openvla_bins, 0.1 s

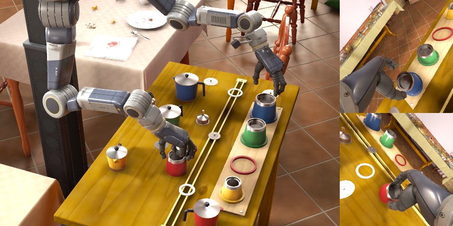R 19 134 1689, -1 81 59, 100 1 0, 61, tips 15 10 125, 23 85 126, 7 86 125, -10 40 65, -22 39 59. L 341 -93 1875, 0 81 59, -68 -43 59, 78, tips 15 0 124, 24 -93 126, 6 -93 125, -10 -41 66, -21 -39 60. Base. Camera 1159, 0 -81 -59

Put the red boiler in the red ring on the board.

128 128 128 128 128 128 157 128 136 128 128 124 128 128 123 129 128 128 128 128 128 128 128 128 128 128 128 128 208 128 128 128 128 128 128 128 128 128 128 128 128 128 128 128 128 128 128
